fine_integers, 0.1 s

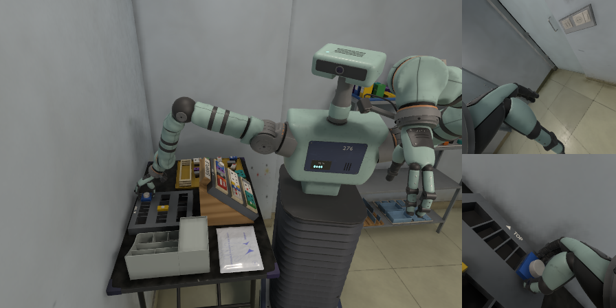R 35 -746 48, 1 0 -100, 23 -97 0, 38, tips 13 13 104, 18 64 105, 3 65 105. L 534 -5 502, 0 0 -100, -100 0 0, 81, tips 13 10 103, 18 -89 104, 3 -90 105. Base. Camera 956 -258 783, -88 -10 -47, -12 99 1
3505,-74638,4776,-31205,-3613,-156,3842,1259,1336,10446,1780,6414,10499,335,6462,10517,53406,-524,50235,22188,-22198,9,8060,1270,1030,10332,1783,-8902,10426,343,-8951,10525,0,0,0

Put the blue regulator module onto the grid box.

3504,-74581,3797,-31181,-3610,-153,2342,1770,5622,8646,1733,3553,9620,357,4852,10031,53406,-557,50227,22194,-22202,-3,8060,1270,1030,10332,1783,-8902,10427,343,-8951,10525,22,-9,4
